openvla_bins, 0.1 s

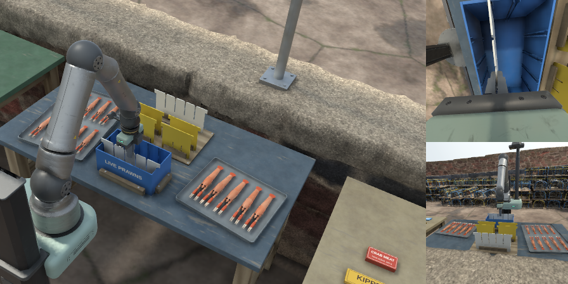R -318 44 1808, -11 74 67, 45 -56 69, 2. Base. Camera 1401, 11 -74 -67

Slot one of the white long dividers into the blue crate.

128 128 128 128 128 128 66 128 128 128
